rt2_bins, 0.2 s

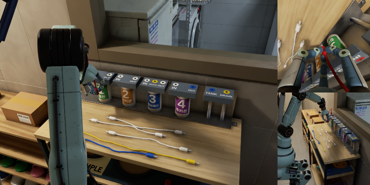R 494 217 117, 31 -9 -95, 95 7 31, 9, tips 0 -11 146, 11 6 146, -13 7 145. Base. Camera -277 -303 718, 76 31 -57, 34 -94 -5

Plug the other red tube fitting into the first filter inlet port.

0 130 140 164 136 131 124 255 128 128 128 128 128 128 128 128 128 128 128 128
